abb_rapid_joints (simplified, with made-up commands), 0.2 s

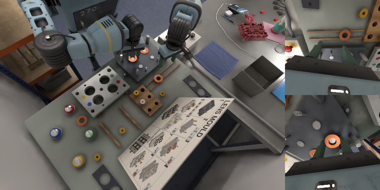R joints 122 10 -95 103 -87 84 -68, 416 25 50, 0 1 -100, -34 -94 0, 47. L joints 118 27 -82 85 89 -98 53, 565 134 101, 0 0 -100, -9 -100 0, 63. Torso joints 386. Base. Camera 837 -252 712, -29 27 -92, 57 82 6
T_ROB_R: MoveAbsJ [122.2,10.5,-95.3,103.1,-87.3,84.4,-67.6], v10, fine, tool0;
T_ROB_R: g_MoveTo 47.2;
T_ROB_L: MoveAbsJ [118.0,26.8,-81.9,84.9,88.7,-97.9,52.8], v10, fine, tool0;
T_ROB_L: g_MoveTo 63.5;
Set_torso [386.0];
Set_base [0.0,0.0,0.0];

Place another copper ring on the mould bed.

T_ROB_R: MoveAbsJ [121.5,10.4,-95.8,103.1,-88.1,83.9,-67.5], v40, fine, tool0;
T_ROB_R: g_MoveTo 38.0;
Set_base [0.1,-0.1,0.0];
